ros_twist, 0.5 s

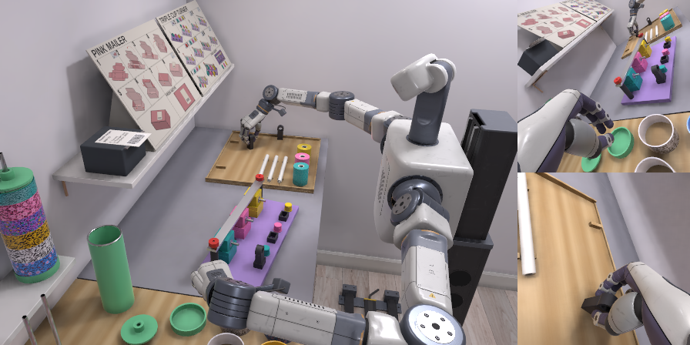R 628 -593 49, 12 -13 -98, 71 70 0, 18, tips 15 29 124, 23 63 126, 7 63 126, -10 40 66, -21 39 60. L 489 424 172, 17 -29 -94, -47 81 -34, 5, tips 15 -37 124, 24 -57 125, 6 -56 126, -10 -40 66, -22 -39 60. Base. Camera 290 1060 861, 15 -85 -50, -98 -18 1

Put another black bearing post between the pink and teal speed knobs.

right_twist: {linear: {x: 0.000, y: 0.000, z: 0.000}, angular: {x: 0.00, y: 0.00, z: 0.00}}
right_gripper: {position: 0.000}
right_thumb: {thumb_x: 0.003, thumb_y: 0.032, thumb_z: -0.011}
right_index: {index_x: -0.002, index_y: -0.015, index_z: -0.005}
right_middle: {middle_x: -0.002, middle_y: -0.014, middle_z: -0.007}
right_ring: {ring_x: 0.000, ring_y: 0.000, ring_z: -0.005}
right_little: {little_x: 0.001, little_y: 0.001, little_z: -0.006}
left_twist: {linear: {x: 0.000, y: 0.000, z: 0.000}, angular: {x: 0.00, y: 0.00, z: 0.00}}
left_gripper: {position: 0.005}
left_thumb: {thumb_x: 0.000, thumb_y: 0.000, thumb_z: 0.000}
left_index: {index_x: 0.000, index_y: 0.000, index_z: 0.000}
left_middle: {middle_x: 0.000, middle_y: 0.000, middle_z: 0.000}
left_ring: {ring_x: 0.000, ring_y: 0.000, ring_z: 0.000}
left_little: {little_x: 0.000, little_y: 0.000, little_z: 0.000}
cmd_vel: {linear: {x: 0.000, y: 0.000}, angular: {z: 0.000}}
